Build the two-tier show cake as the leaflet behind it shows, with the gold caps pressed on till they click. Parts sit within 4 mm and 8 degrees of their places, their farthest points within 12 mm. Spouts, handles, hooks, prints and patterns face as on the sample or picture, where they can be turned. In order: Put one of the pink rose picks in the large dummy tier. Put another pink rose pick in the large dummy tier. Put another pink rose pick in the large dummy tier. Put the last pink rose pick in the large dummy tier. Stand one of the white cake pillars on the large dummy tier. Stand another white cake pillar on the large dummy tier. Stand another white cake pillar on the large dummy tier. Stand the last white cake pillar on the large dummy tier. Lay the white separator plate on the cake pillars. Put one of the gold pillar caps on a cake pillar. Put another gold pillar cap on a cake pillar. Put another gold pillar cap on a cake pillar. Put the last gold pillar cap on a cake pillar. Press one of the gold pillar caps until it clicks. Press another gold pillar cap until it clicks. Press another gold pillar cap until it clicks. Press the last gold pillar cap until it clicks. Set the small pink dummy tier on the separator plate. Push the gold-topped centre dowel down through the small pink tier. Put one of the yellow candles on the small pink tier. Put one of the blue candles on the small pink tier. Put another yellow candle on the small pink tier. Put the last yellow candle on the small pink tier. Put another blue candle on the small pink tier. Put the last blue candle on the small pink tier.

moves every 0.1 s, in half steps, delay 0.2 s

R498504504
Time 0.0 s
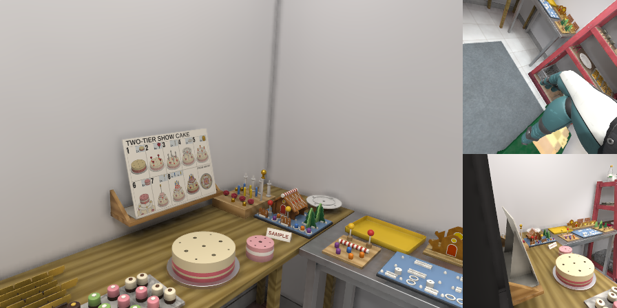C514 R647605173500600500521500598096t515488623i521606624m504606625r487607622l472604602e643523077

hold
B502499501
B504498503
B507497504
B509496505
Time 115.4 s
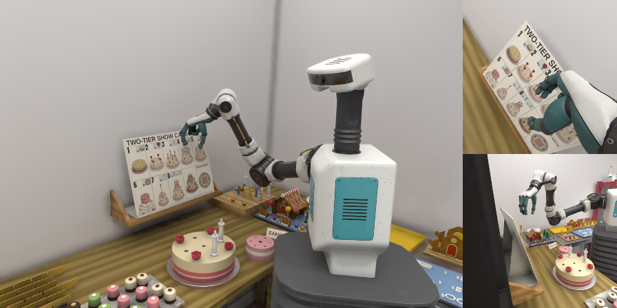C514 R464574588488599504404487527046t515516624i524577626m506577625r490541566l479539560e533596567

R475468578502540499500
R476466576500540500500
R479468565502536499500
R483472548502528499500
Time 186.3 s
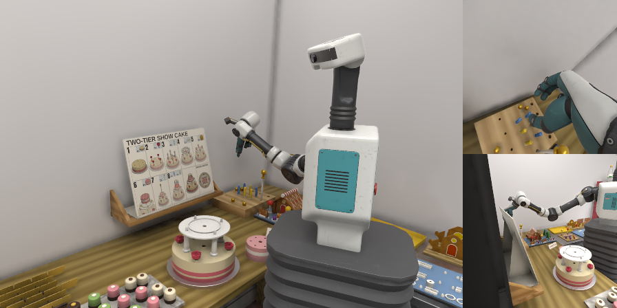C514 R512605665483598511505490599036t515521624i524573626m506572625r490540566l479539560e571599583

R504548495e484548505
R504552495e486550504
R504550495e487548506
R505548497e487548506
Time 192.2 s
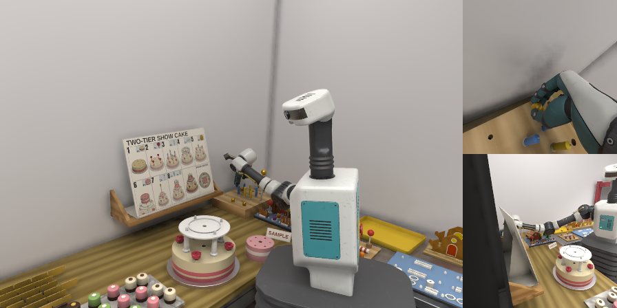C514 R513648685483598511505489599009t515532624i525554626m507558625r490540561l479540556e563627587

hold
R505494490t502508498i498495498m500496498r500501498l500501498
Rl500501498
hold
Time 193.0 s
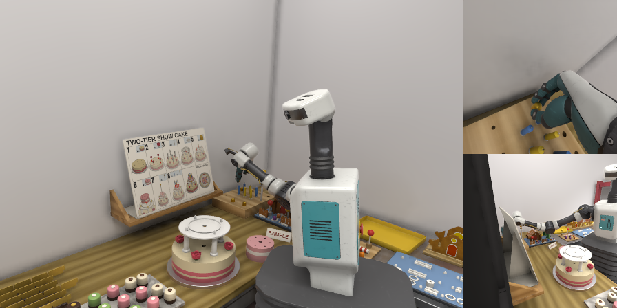C514 R513642680483598511505490599009t515532624i524555626m506558625r490541557l478541552e567627588

R506450494e471442492
R507444493e469436491
R506442494e467434492
R504446495e470436493
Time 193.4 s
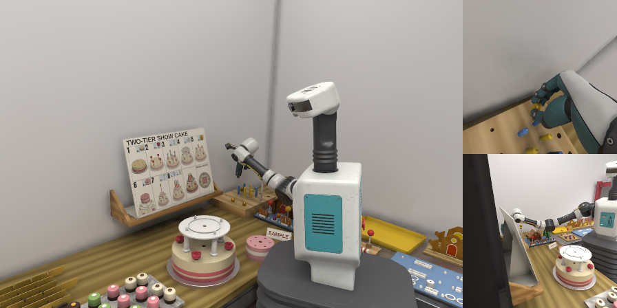C514 R514633680482598511505490599009t515532624i524554626m506558625r490543556l478541551e566619587

R503456493e471440492
R505458492e474440492
R506454494e474436492
R506456494e474436492
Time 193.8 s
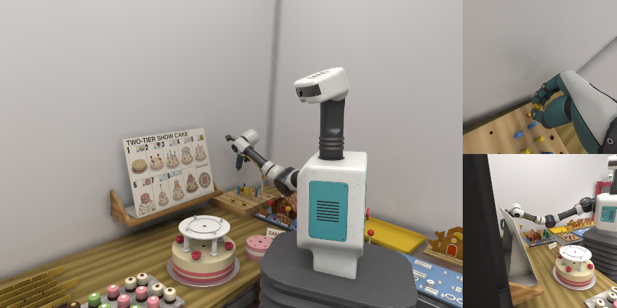C514 R513624680482598511505490599009t515532624i524554626m506558625r490543556l478541551e565612586

R506454494e474434492
R505454492e475434494
R506452494e475432494
R505452492e474432495
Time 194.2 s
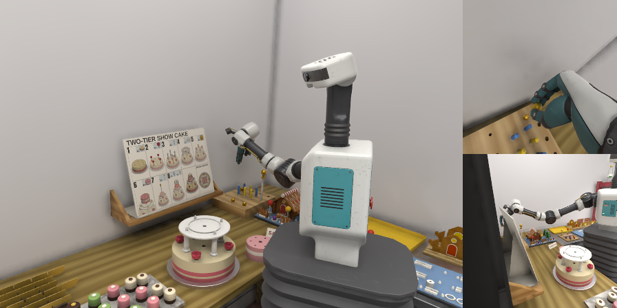C514 R514615680482598511505490599009t515532624i524554626m506558625r490543556l478541551e564600585

R506454494e475432494
R505456492e476432496
R506454494e476430496
R506454491e476430496
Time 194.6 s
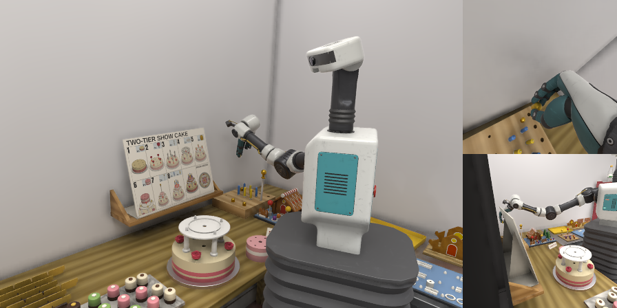C514 R514606680482598511505490599009t515532624i524554626m506558625r490543556l478541551e563590584

R507454493e476430496
R507460493e476432496
R507472493e477442498
R506486491
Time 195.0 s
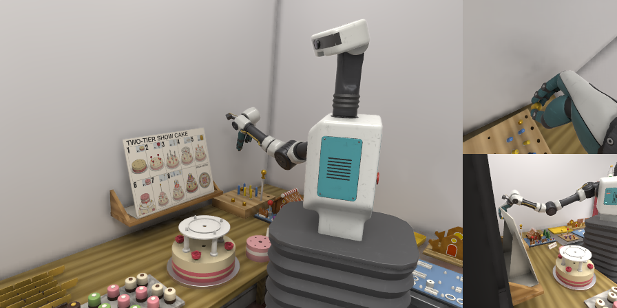C514 R513598680482598511505490599009t515532624i524554626m506558625r490543556l478541551e563583583

hold
hold
hold
hold
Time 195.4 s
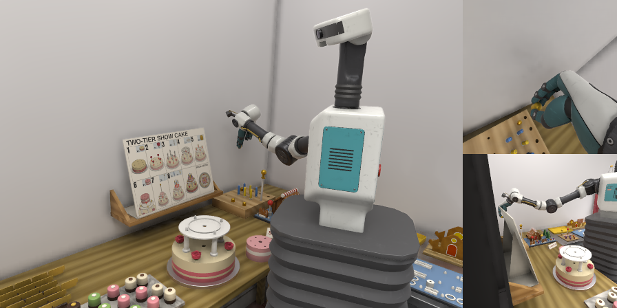C514 R514597680483598511505490599009t515532624i524554626m506558625r490543556l478541551e563578583

hold
R500496474500492500500
R493496450500484500500
R485496422500472500500
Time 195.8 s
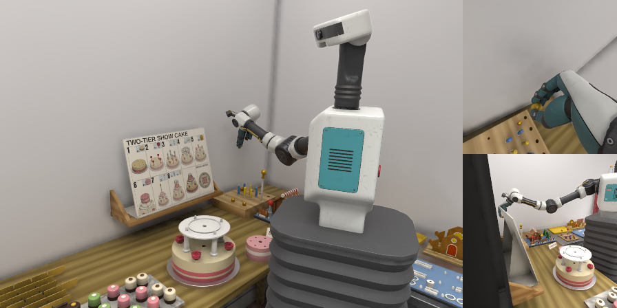C514 R513596679482598511504490599009t515532624i524554626m506558625r490543556l478541551e564578583

R481496404501464502500
R475498391501458502500t501510497m500495497
R473500387498456501500t501511497i499494498m500494497
R473500387498456501500t501512497
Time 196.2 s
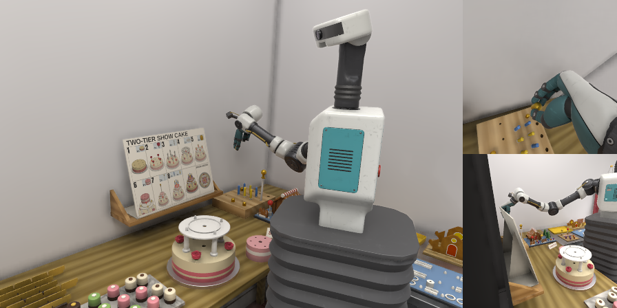C514 R510596666481598508486489598009t515532624i524554626m506558625r490543556l478541551e573584582

R472500390498456501500
R472502390498456501500
R471502388498456501500
R471502388500456500500
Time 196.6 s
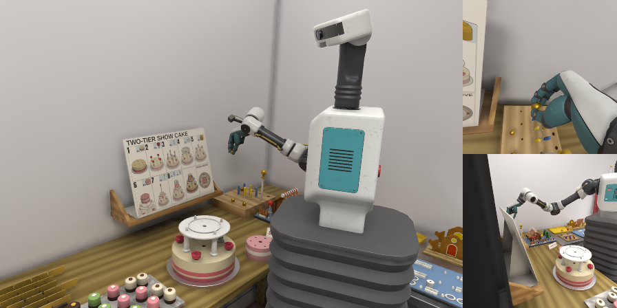C514 R503597643479598502456489589009t515532624i525554626m506557625r490543556l478541551e589587582

R471500388500456500500
R471502388498456501500
R471502388498456501500
R470504390498456501500
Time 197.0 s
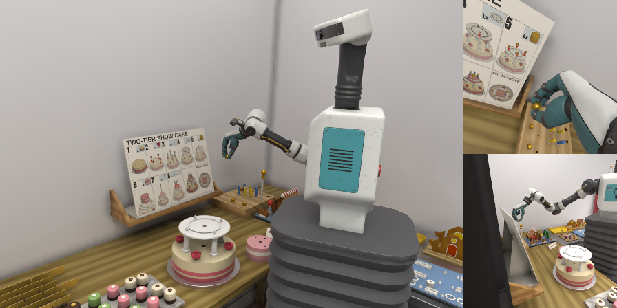C514 R498597625480598497435489575009t515532624i525554626m506557625r490543556l478541551e594588582

R470504390500456500500
R469504388500456500500t502508498i498496498m499496498
R469506388500456500500
R469506388499456498500
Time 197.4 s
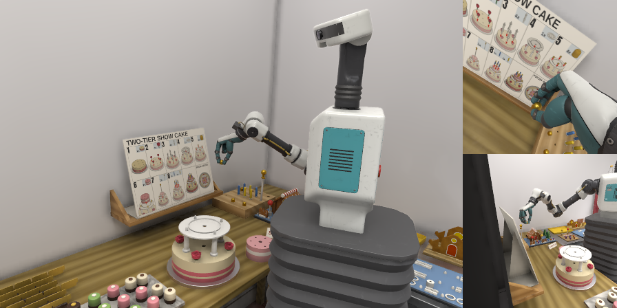C514 R493598604481598491417489554009t515532624i525554626m506557625r490543556l478541551e592593578

R469508388499456498500
R470508390500456500500
R469510388498456501500
R469514388500458500500
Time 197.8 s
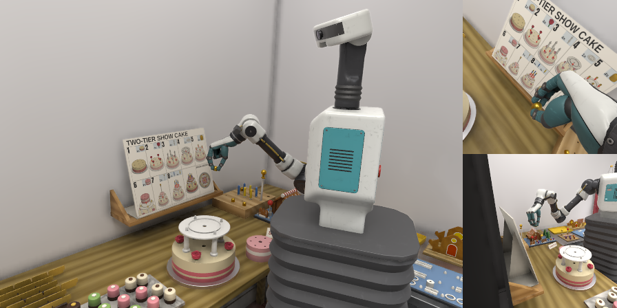C514 R486599581486598486404489525009t515532625i524555626m505557625r490543556l478541551e577606565

R466516387500456500500
R466518387500456500500
R467522389499456498500
R468528391500458500500
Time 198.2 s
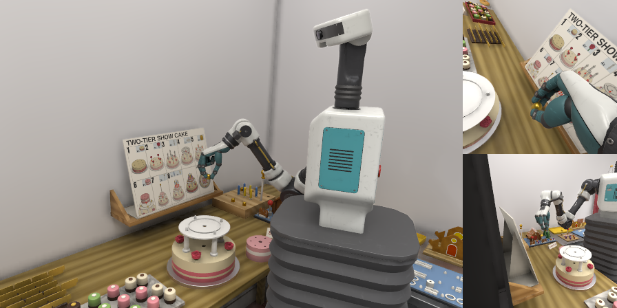C514 R481602563489598482401489501009t515532625i524555626m505557625r490543556l478541551e566612552

R470538394500456500500
R474552404500456500500
R479566419500460500500
R486566447500470500500
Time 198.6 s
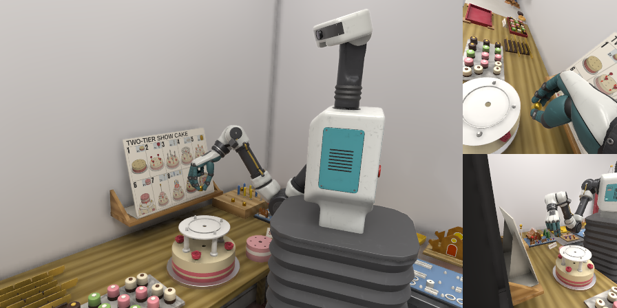C514 R476607544495598480404490473009t515532625i524555626m505557625r490543556l478541551e553615532

R493558474500478500500t500508498
R499534491
hold
R501502494
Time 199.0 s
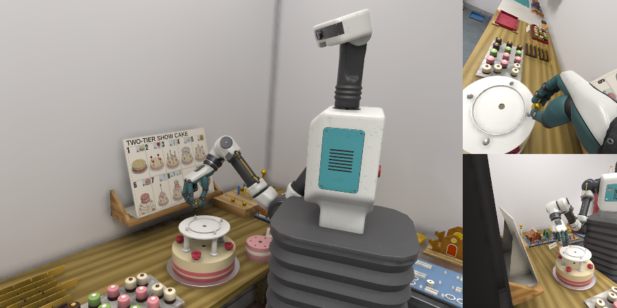C514 R474619535500598479411490455009t515532625i524555626m505557625r490543556l478541551e552617522

hold
hold
hold
hold
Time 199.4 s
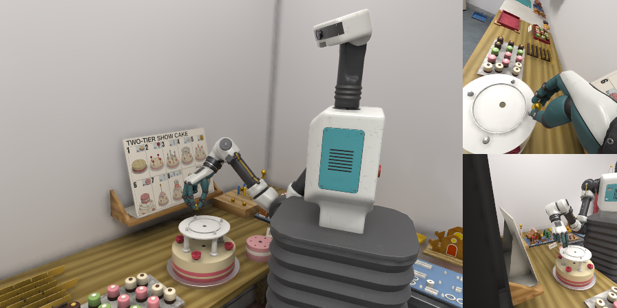C514 R474620535499598479411490455009t515532625i524555626m505557625r490543556l478541551e552617521

R499502494
hold
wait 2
R501510494507494503500
R501520494512488504500
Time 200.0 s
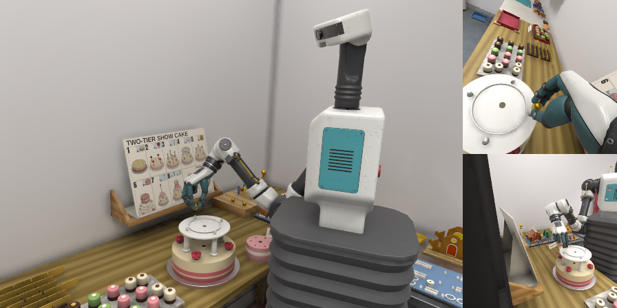C514 R473620535499598479411490455009t515532625i524555626m505557625r490543556l478541551e552617521

R501530494514484503500
R500528493514484503500
R501526494
R501524494506494501500
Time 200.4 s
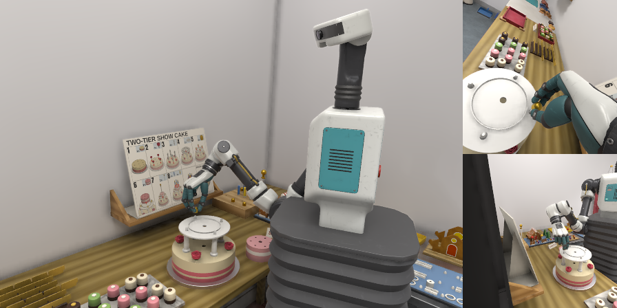C514 R473624535499599486416491447009t515532625i524555626m505557625r490543556l478541551e552617518

R502524496
R501522494
R501514494
hold
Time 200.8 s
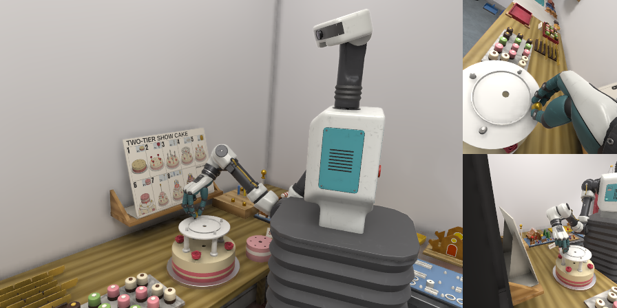C514 R473628535498599488417492445009t514532625i524555626m505557625r490543556l478541551e553618517

hold
Rt501507498i500497499m500497499
R500500496t500502500i500499500m500499500
Rt500499500i500501500m500501500
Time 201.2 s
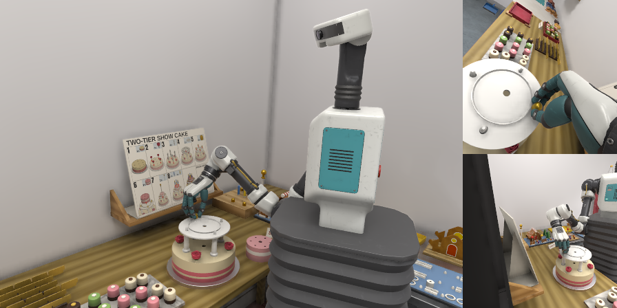C514 R473629535498599488417492445009t514532624i524555626m505558625r490543556l478541551e553618517

Rt500497500i499503500m500503500
R501500494t500495500i500505500m500505500
Rt501494500i500512500m500508500r500499502l500499502
Rt501498500i500509500m501505500r500498506l501498506
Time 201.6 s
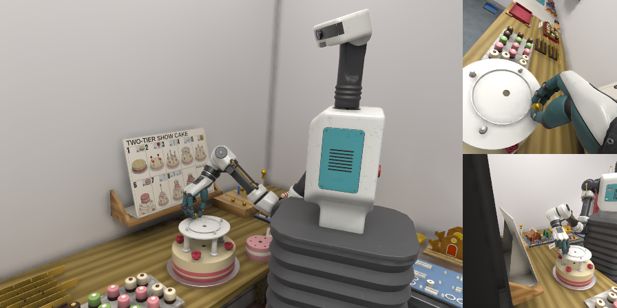C514 R473629535499599488417492445015t514529625i524558626m505561625r490543556l478541551e553618517

Rt501503500i500503500m501501500r500499504
Rt500497500i500505500m501505501r500499503l500499502
Rr500498503l500500502
Rt500496500m500505500r500498504
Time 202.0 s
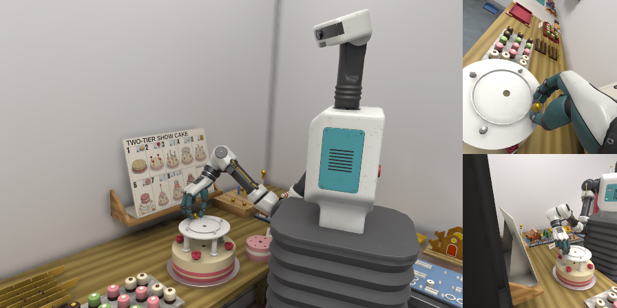C514 R473629535498599488417492445023t515528625i524566626m506565625r490541561l479539557e553618517

Rr500499503l501499502
Rr500500502l500500502
Rr500501501
Rr500501501l500500501
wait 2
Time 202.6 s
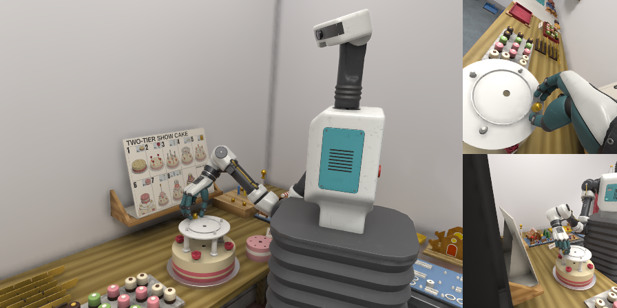C514 R473629535498599488417492445032t515523625i524570626m506570625r490540566l478539560e553618517

R502480499500504500500t500497500i500503500m500503500
R503460505501508497500
R507448524502518492500
R516454544502526485500
R523462564501534483500
